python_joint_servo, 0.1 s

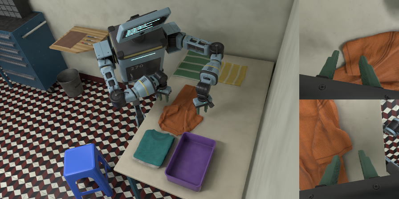R joints 98 5 -87 109 -108 97 -32, 341 56 866, 2 0 -100, -71 -70 -2, 38. L joints 113 42 -98 90 -90 79 46, 550 244 866, -1 -2 -100, -3 -100 2, 42. Torso joints 414. Base. Camera 1538 -259 2118, -70 12 -70, 30 94 -13
right.servo_j([1.707, 0.082, -1.517, 1.911, -1.880, 1.698, -0.553])
right.gripper.move(0.038)
left.servo_j([1.977, 0.734, -1.717, 1.563, -1.577, 1.386, 0.803])
left.gripper.move(0.042)
torso.move(0.414)
base.move(0.000, 0.000, 0.000)

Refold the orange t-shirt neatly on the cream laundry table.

right.servo_j([1.688, 0.076, -1.516, 1.912, -1.910, 1.709, -0.394])
left.servo_j([1.967, 0.736, -1.717, 1.566, -1.587, 1.372, 0.726])
